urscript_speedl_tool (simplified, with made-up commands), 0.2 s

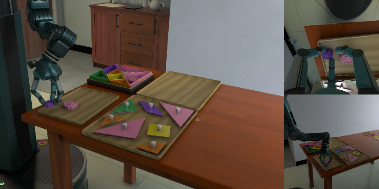R -328 481 1019, 0 100 0, 88 0 47, 33, tips 0 -27 152, 18 11 150, -24 14 152. Base. Camera 530, 1 40 92, 100 -4 0

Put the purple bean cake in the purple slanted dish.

speedl(in_tool([0.012, 0.012, -0.070, 0.00, 0.00, -0.04]), a=5)
rq_move(225)
set_thumb([0.000, 0.000, 0.000])
set_index([0.000, 0.000, 0.000])
set_middle([0.005, -0.001, 0.002])
set_base([0.000, 0.000, 0.00])
